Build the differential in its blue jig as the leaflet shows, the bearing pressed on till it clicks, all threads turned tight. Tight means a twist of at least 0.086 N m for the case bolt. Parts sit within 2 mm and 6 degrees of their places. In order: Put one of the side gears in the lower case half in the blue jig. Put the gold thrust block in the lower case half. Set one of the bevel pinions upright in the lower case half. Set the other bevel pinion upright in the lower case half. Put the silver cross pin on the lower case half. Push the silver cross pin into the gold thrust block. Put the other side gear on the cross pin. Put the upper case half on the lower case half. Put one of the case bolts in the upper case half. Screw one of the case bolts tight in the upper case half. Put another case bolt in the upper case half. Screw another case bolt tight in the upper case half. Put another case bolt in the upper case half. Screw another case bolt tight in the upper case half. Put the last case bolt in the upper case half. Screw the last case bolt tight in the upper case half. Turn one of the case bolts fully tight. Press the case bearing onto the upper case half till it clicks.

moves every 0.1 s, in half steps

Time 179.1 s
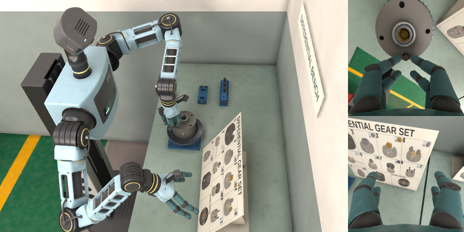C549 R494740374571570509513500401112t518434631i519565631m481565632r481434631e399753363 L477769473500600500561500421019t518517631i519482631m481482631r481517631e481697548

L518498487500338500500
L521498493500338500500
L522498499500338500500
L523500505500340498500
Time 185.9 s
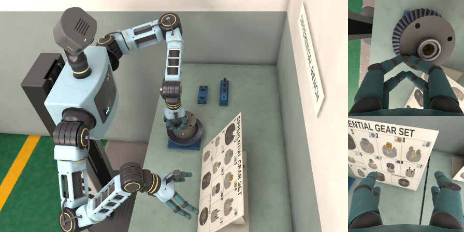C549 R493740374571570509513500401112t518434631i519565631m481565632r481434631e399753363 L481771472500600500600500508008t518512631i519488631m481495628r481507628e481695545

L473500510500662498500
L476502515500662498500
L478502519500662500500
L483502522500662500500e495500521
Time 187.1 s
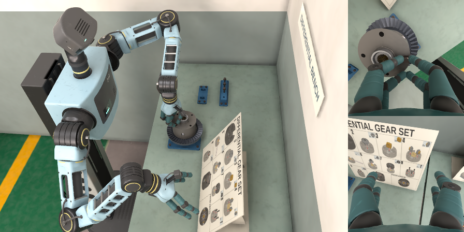C549 R494740373571570509513500401112t518434631i519565631m481565632r481434631e399753363 L478771480500600499417500445007t519512631i519488631m481495628r481506628e479697554

L512498513500606500500t500495498i500507497m500504498r500496498
L507496509500566500500t499500500i500499500m500500499r500501500
L501490506500518500500t500502500i500497500m500498500r500502500
L494482503500476500500t500504500i500496500m500496500r500504500
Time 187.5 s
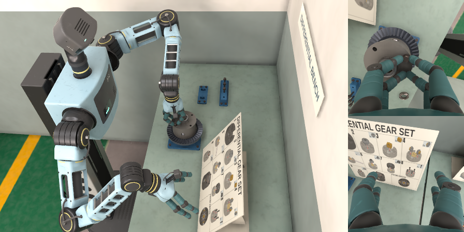C549 R494740374571570509513500401112t518434631i519565631m481565632r481434631e399753363 L480771481500600499401500486011t519513631i519486631m481493628r481508629e478697556

L490474499500438500500t500506500i500494500m500492501r500507501
L485468496500408500500i500495500m500491502r500508502e499480492
L485472494500410500500i500497500m500491502r500507502e499478492
L489480495500436500500r500505502
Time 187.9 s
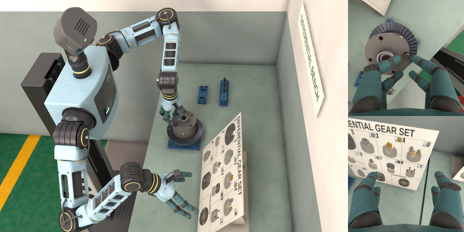C549 R494740374571570509513500401112t518434631i519565631m481565632r481434631e399753363 L479766480500600499414500449021t519519631i519481631m481485630r481515630e478695555

Lm500496501r500504501
L496496501
hold
hold
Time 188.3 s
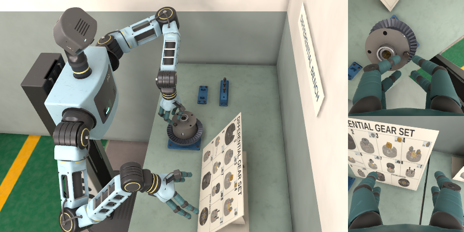C549 R494740374571570509513500401112t518434631i519565631m481565632r481434631e399753363 L478765480500600500422500438022t519519631i519481631m481482631r481519631e478694555

hold
L506494511500494500500t500502500i500498500m500497500r500502500
L517488522500486500500
L536482546500472500500
L558480569500460500500
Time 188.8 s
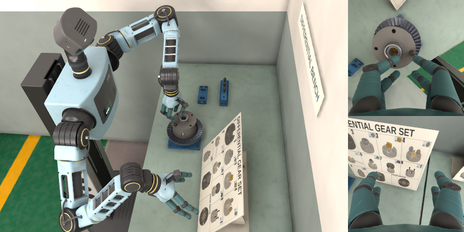C549 R494740374571570509513500401112t518434631i519565631m481565632r481434631e399753363 L481764484500600499428500431025t519521631i519479631m481479631r481521631e476693558

L581486596500446500500
L600494616500436500500
L612504628502430500500
L617514636502428500500e458516560
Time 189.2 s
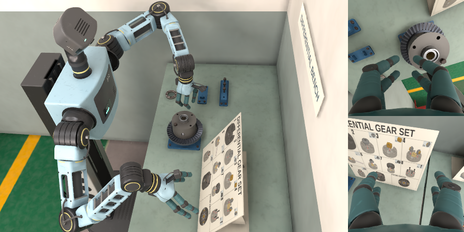C549 R494740374571570509513500401112t518434631i519565631m481565632r481434631e399754363 L497763501499600499455499411026t519521631i519479631m481479631r481521631e470695570

L617524638502428500500e464516547
L617532638502428500500
L617540636502430498500
L615548634502432498500
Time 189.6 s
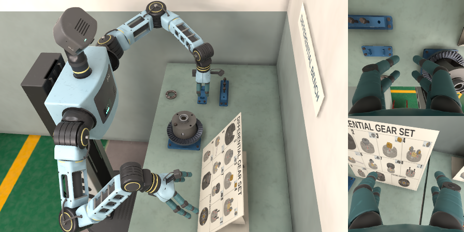C549 R494740374571570509513500401112t518434631i519565631m481565632r481434631e399753363 L516768522499600499492499400026t519521631i519479631m481479631r481521631e465698577

L610558627502436498500
L600564618502438498500
L586568599504448497500
L567564580504458497500
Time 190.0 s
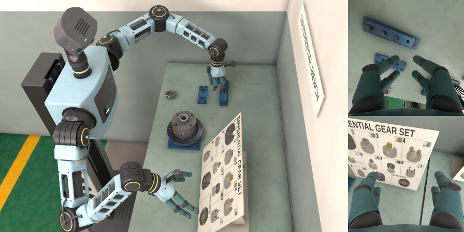C549 R494740374571570509513500401112t518434631i519565631m481565632r481434631e399753363 L532778539498600499524499403026t519521631i519479631m481479631r481521631e466703576

L546554556504470497500
L529538536501480496500
L517522520
hold
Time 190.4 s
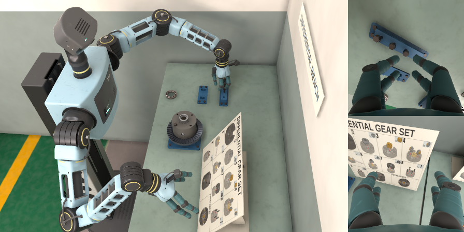C549 R494740374571570509513500401112t518434631i519565631m481565632r481434631e399753363 L537784545499600499535500406026t519521631i519479631m481479631r481521631e469707573

L502504502
hold
hold
hold
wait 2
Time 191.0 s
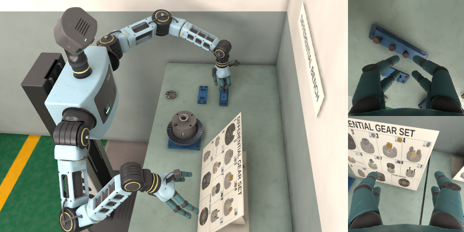C549 R494740374571570509513500401112t518434631i519565631m481565632r481434631e399753363 L537784545500600500535499406026t519521631i519479631m481479631r481521631e469707573

hold
L496498499
hold
hold
L498498500
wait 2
L498504500500496500500
L498512498500490502500t500499500
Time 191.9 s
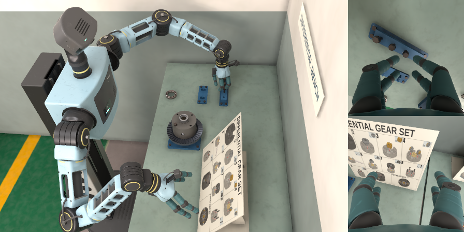C549 R494740374571570509513500401112t518434631i519565631m481565632r481434631e399753363 L537785545500600500536499407026t519521631i519479631m481479631r481521631e469707573

L498522498502488502500t500495498i500507498m500506498r500493498
L498530498502490500500t500498500i500502500m500502500r500498500
L496530501t500494499i500509498m500508498r500491498
L496524501t500497501i500502501m500502501r500498501
